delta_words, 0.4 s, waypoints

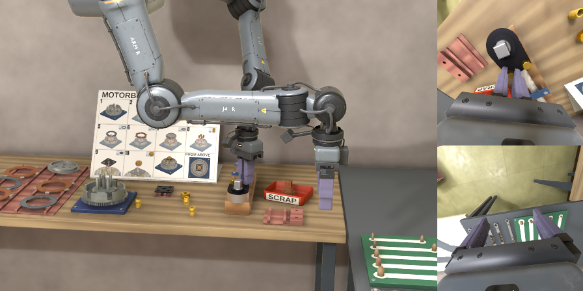R 236 558 1451, 0 100 0, 11 0 99, 94. L 81 689 1927, 0 100 0, -62 0 78, 14. Base. Camera 775, 0 29 96, 100 0 0

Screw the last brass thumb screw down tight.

R right 0 L right 0 tipaway 0 open 10 B500500500
